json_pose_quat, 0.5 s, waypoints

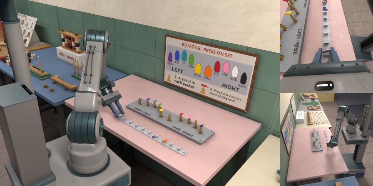R 395 275 846, 11 -70 -71, -99 -15 0, 28. Base. Camera -279 -731 1581, 56 69 -45, 78 -63 1
{"arm": {"position": [0.395, 0.275, 0.846], "rotation": [0.249, 0.701, -0.602, 0.292], "gripper": 0.028}, "base": [0.000, 0.000, 0.000]}

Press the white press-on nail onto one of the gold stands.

{"arm": {"position": [0.393, 0.284, 0.846], "rotation": [0.248, 0.703, -0.598, 0.294], "gripper": 0.027}}
